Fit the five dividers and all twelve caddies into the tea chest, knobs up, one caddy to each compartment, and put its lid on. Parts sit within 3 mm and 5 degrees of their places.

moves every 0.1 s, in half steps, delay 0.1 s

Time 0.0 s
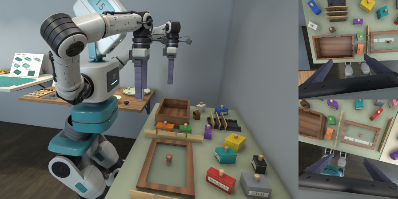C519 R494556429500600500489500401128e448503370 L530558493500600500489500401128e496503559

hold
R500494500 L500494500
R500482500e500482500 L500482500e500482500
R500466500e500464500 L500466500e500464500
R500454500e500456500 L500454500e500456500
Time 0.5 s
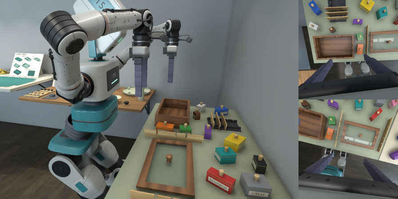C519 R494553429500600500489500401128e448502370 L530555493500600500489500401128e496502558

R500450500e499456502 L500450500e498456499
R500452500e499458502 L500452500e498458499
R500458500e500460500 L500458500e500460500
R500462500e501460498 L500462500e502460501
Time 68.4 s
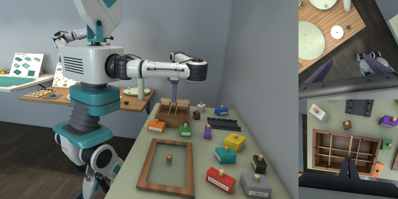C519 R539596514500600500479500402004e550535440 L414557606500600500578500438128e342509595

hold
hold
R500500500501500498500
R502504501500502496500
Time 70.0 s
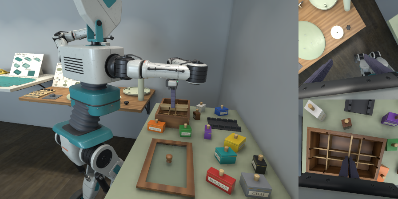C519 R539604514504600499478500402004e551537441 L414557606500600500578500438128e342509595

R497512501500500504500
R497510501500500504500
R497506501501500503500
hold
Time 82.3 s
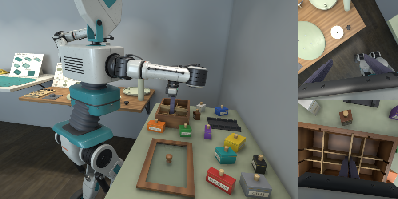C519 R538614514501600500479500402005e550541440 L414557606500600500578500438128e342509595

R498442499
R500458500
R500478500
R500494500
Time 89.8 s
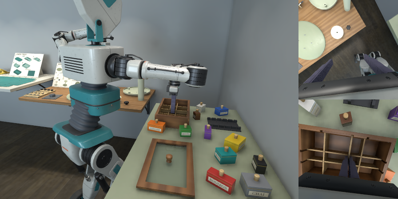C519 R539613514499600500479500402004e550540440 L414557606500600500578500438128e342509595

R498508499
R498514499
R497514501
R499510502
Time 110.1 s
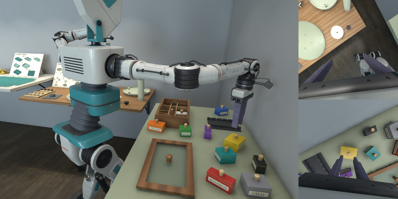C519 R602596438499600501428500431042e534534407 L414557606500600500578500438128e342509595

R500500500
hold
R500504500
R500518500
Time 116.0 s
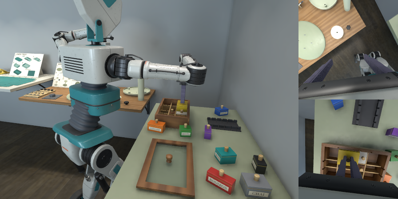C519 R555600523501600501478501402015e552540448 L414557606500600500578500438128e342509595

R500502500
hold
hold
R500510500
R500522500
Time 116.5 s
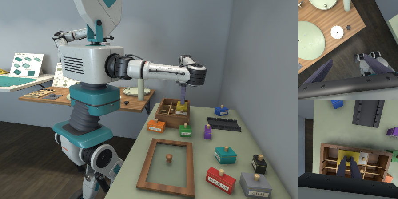C519 R555601523501600501478501402015e551541448 L414557606500600500578500438128e342509595

R500528500
R500528500
R500524500
R500518500500500500510
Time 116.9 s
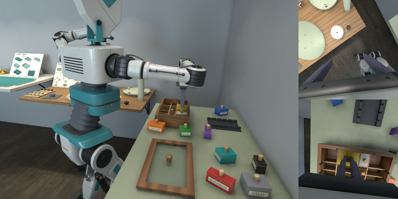C519 R555607523501600501478501402015e551543448 L414557606500600500578500438128e342509595

R500510500500500500509
hold
hold
hold
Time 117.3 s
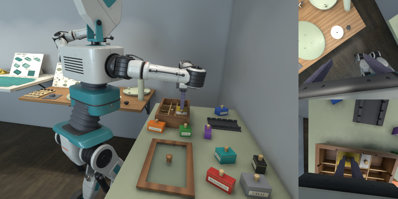C519 R555609523501600501478501402025e551543447 L414557606500600500578500438128e342509595

hold
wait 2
R500478500
R500456496
R504444477500498500500
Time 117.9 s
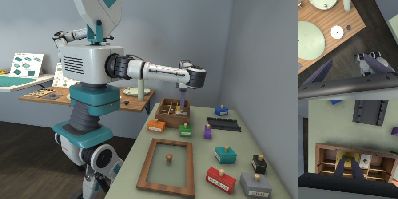C519 R555607523501600500478501402024e551543447 L414557606500600500578500438128e342509595

R510442453500496500518
R518458426499494502500
R523480405499492502500
R523494396499492502500
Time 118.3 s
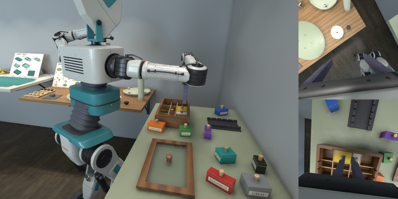C519 R557596513501600501481501402024e550539438 L414557606500600500578500438128e342509595

R525500397500490500500
R525500397500490500500
R524502394497492501500
R523502396497492501500
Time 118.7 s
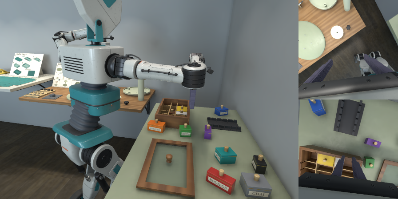C519 R563595490501600501488501401040e541536417 L414557606500600500578500438128e342509595

R523502396497490501500e448488433
R526500395500490500500e444492440
R526500395500492500500e445492447
R523500396497492501500
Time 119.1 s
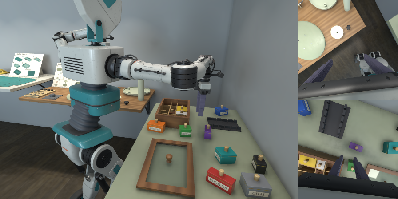C519 R568596467501600501495501400042e529533402 L414557606500600500578500438128e342509595

R525500397497492501500
R523502396498490499500
R523502396498490499500
R524500394498492499500e464500478
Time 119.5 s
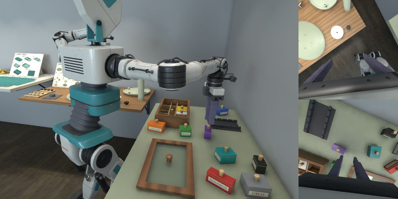C519 R574596444500600501502501400042e518531393 L414557606500600500578500438128e342509595

R525500397500492500500
R523502405500492500500
R520502418498492499500
R514500437
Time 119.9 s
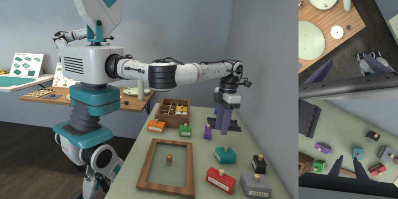C519 R579596422500600501508501400042e511530389 L414557606500600500578500438128e342509595

R511500456
R505500478
R501500494
hold
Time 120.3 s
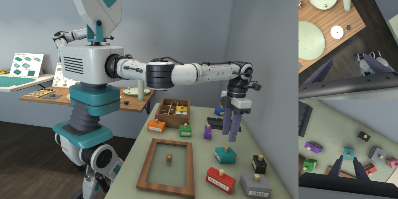C519 R581596411500600501511501401042e510530388 L414557606500600500578500438128e342509595

hold
R502518501
R502538501500498500500
R500552500
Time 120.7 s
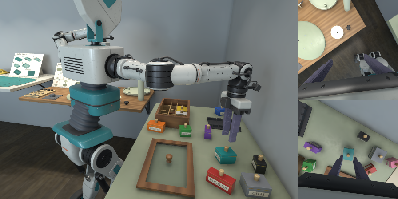C519 R581598411500600500510500401042e510530388 L413557606500600500578500438128e342509595

R500556500
R500548500
R500534500
R500516500
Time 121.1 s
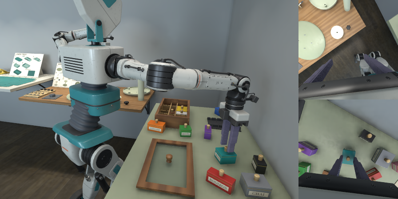C519 R581609411500600500511500401042e510531389 L414557606500600500578500438128e342509595

hold
R500500500
hold
R500500500500500500460
R500500500500500500460
R500500500500500500460
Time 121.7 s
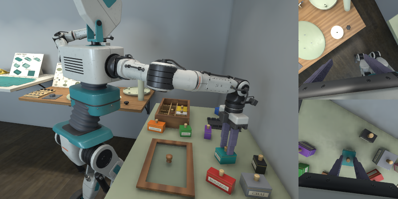C519 R581611411500600500511500401042e511531389 L414557606500600500578500438128e342509595

R500500500500500500468
hold
hold
R500496500
R500480500e496504498
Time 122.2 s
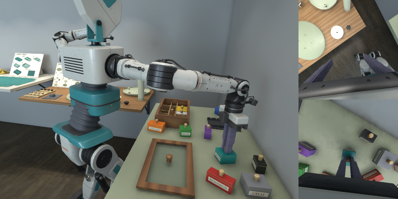C519 R581611411500600500511500401015e511531389 L414557606500600500578500438128e342509595

R500460500e495504497
R499438502
R498422508
R496414528499502502500
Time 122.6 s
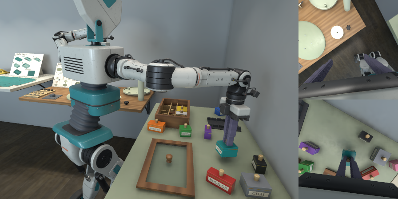C519 R581601412500600500511500401015e510531388 L414556606500600500578500438128e342509595

R493418551499506502500
R489438574500506500500
R484462592500506500500
R482482602502508501500
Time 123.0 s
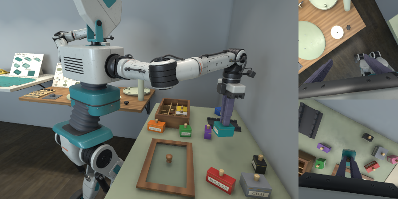C519 R579585424501600500508500400015e512529390 L414557606500600500578500438128e342509595

R483494605502508501500e541512525
R483498605502506501500
R483500605502506501500
R482500607502508501500
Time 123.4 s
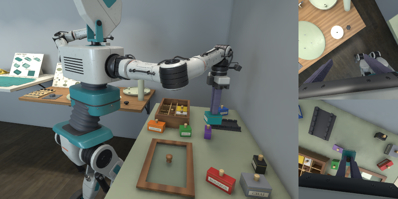C519 R575583447500600500502500400015e521530395 L414557606500600500578500438128e342509595

R482500607500508500500
R483500605500506500500
R483500605502506501500
R483500605503508499500
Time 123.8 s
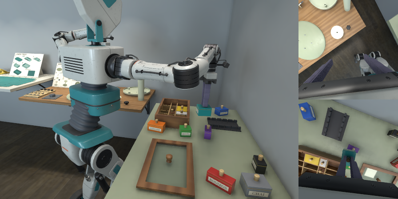C519 R571584471500600499497499400015e533533406 L414557606500600500578500438128e342509595

R483500605501508498500
R483498605500506500500
R483498605502506501500
R483500605502508501500e536508588
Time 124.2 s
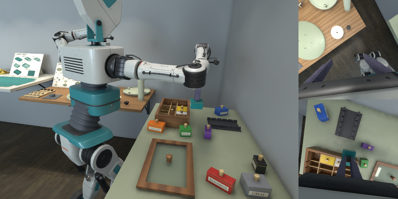C519 R568583494500600499491499400015e544537423 L414557606500600500578500438128e342509595

R483500605501508498500e530500590
R483500605501506498500e523502595
R483500605501506498500
R481500604502508501500
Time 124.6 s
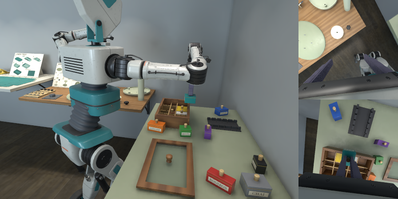C519 R564583518500600499485499401015e551538444 L414556606500600500578500438128e342509595

R483504600503508499500
R487514589501506498500
R488524571501504498500
R492530544
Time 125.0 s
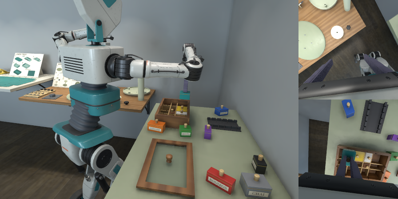C519 R560586538500600499480499402015e552539465 L414557606500600500578500438128e342509595

R497530519
R500518504
R500506500
hold
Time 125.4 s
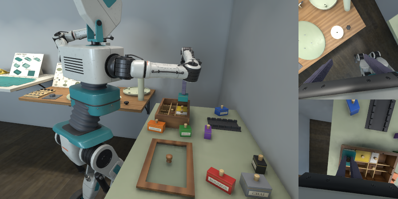C519 R559591542501600500480500402015e551541470 L414557606500600500578500438128e342509595

hold
R498504499
R495510497
R497516496
R499520497
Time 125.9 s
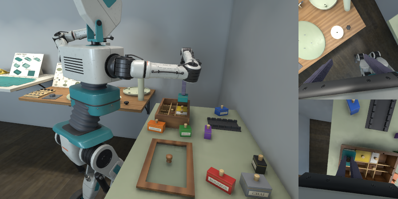C519 R559592542501600500480500402015e551542469 L414557606500600500578500438128e342509595

R502522501
R504520502
R504518502
R502516501
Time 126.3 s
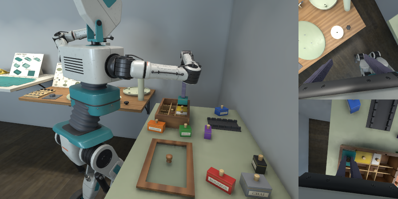C519 R559597542501600500480500402015e551544469 L414557606500600500578500438128e342509595

R500516500
R500516500e500502496
R500510500e500500496
Re500500500
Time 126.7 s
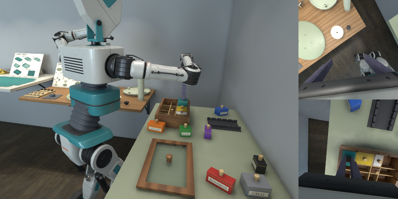C519 R559600542501600500480500402015e551545469 L414557606500600500578500438128e342509595

hold
hold
R499510502
R497522501
R498528499500502500500
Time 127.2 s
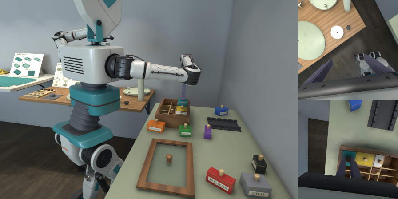C519 R559602542501600500480500402015e551545468 L414557606500600500578500438128e342509595

R500528500
R500524500
R500520500500500500510
R500512500500500500509
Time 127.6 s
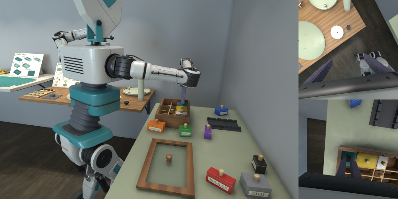C519 R559608542501600500479500402015e551548468 L414557606500600500578500438128e342509595

hold
hold
hold
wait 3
R500478500
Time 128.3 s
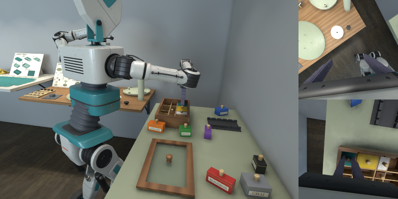C519 R559609542501600500479500402024e550549468 L414557606500600500578500438128e342509595

R502456496
R509442475e506472476
R516442450499500497518
R525460425500500496500
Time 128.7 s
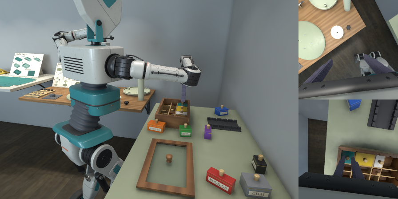C519 R560601540501600500479500402024e551545466 L413557606500600500578500438128e342509595

R532480406498500495500
R535494399498500495500
R535500399498500495500
R534500398496500495500
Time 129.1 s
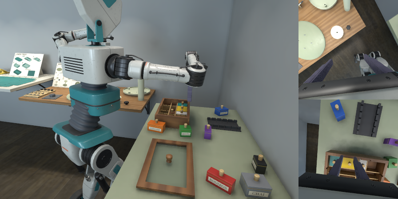C519 R567595521505600500479501402042e551542448 L414557606500600500578500438128e342509595

R535500396496502495500
R536500397497502494500
R535500399498500495500
R534500398498500495500
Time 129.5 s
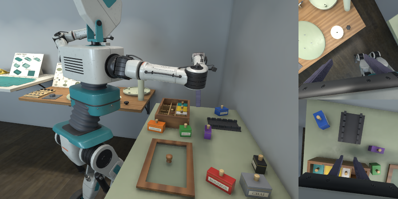C519 R575595498510599498478501402042e546539428 L414557606500600500578500438128e342509595

R535500396497502494500
R536500397497502494500
R535500399498500495500
R535500399498500495500
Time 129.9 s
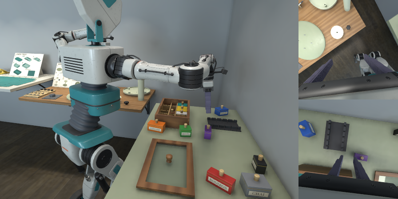C519 R582595475515599497478501403042e537535411 L414557606500600500578500438128e342509595

R536500397497502494500e455488450
R535502396497502494500e455490457
R535500399498500492500
R535500399498500492500
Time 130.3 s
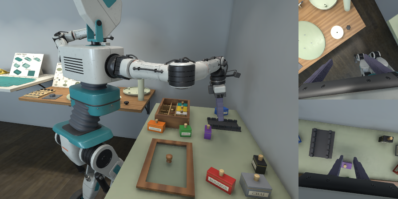C519 R590595453519598496477500403042e527531400 L414557606500600500578500438128e342509595

R536500397497502494500
R535500396498502495500
R534500398498500495500
R534498398498500492500
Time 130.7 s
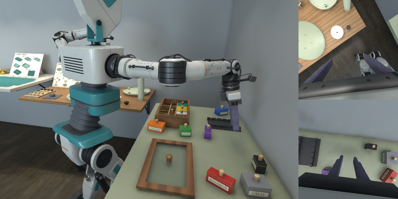C519 R598595430523597495477500403042e519528394 L414557606500600500578500438128e342509595

R535498400498502492500e485504490
R532500408497502494500
R529500418497500494500
R521500436
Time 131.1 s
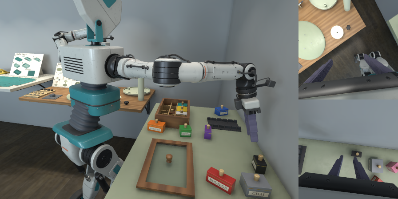C519 R606595408528596494476500403042e515528392 L414557606500600500578500438128e342509595

R515498456
R509500480
R503500495
hold
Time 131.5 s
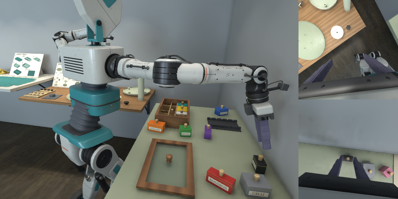C519 R610595398530595493477500403042e515528392 L414557606500600500578500438128e342509595

hold
R498518499
R498538499
R500552500
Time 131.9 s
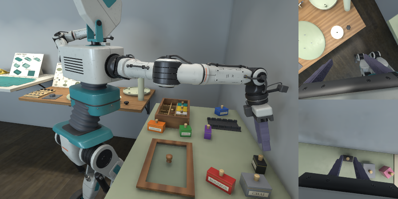C519 R609598398530595493477500403042e515528392 L413557606500600500578500438128e342509595

R500556500
R498548499
R498534499
R500516500
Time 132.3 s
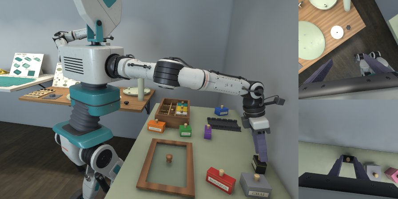C519 R609609398530595493477500403042e516529392 L414557606500600500578500438128e342509595

R500504500
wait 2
R500500500
hold
R500500500500500500460
R500500500500500500460
R500500500500500500460
hold
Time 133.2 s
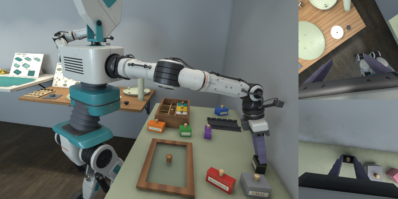C519 R609610398530595493477500403042e516530392 L414557606500600500578500438128e342509595

hold
R500500500500500500473
hold
hold
R500490500
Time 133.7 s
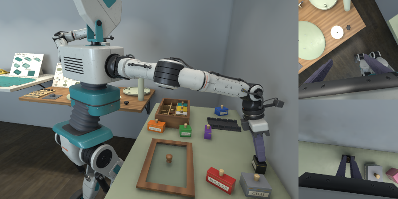C519 R609610398530595493477500403015e516530392 L414557606500600500578500438128e342509595

R500470500
R500446500
R498426504
R493416517e491494495
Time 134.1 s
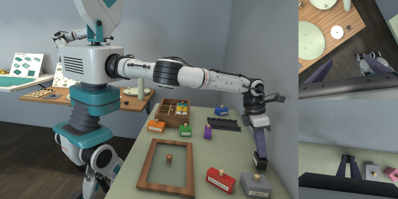C519 R609604398530595493477500403015e515529392 L414557606500600500578500438128e342509595

R484414537
R475426562
R466452582
R461474595
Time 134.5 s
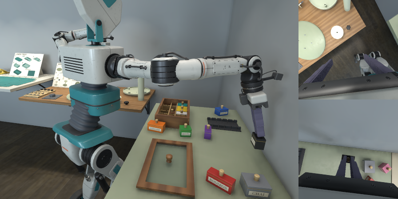C519 R606586406530595492476500403015e513526391 L414557606500600500578500438128e342509595

R458490598
R457500599502498501500
R457502602e518506510
R457502602e526512515
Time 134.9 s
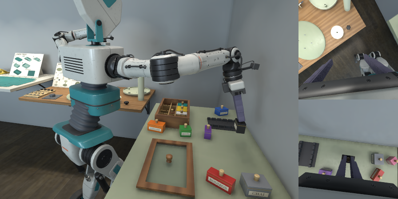C519 R597582427530595492477499403015e513525391 L414557606500600500578500438128e342509595

R459500603
R457500602
R457502599
R458502600
